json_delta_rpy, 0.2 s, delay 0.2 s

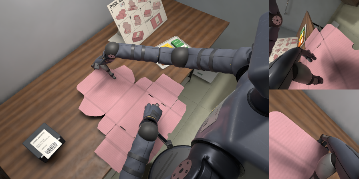R 701 -57 815, -14 -1 -99, 99 8 -14, 94, tips 14 -27 116, 23 81 105, 4 84 111, -13 79 106, -32 69 91. L 344 8 827, 42 -9 -90, -6 99 -12, 56, tips 16 -16 128, 23 -86 127, 6 -88 125, -10 -40 63, -21 -39 57. Base. Camera 136 355 1648, 36 -43 -83, -78 -63 -2

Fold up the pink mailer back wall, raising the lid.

{"left": {"position": {"x": 10.3, "y": -4.4, "z": -10.6}, "rotation": {"roll": 1.8, "pitch": -6.9, "yaw": 0.0}, "grip": 0.91}}
